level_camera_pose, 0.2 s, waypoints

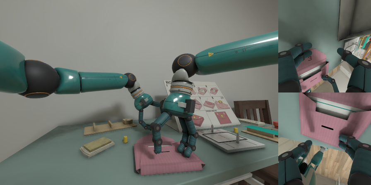R 84 148 256, -22 96 -16, 89 26 37, 70, tips 0 -42 142, 12 44 144, -12 46 144. L 83 139 460, 56 83 1, 83 -56 8, 65, tips 0 42 141, 12 -40 142, -12 -41 142. Base. Head 9 0. Camera 190, 0 0 100, 100 0 0
R521537314478596484589526537070t500500500i500500500m500500500 L521535365556583501583444508065t500500500i500500500m500500500 B500500500 E500500

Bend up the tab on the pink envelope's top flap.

R521538313489599487586516548068i500499500m500496499 L518533367556583501582444509065 E499500
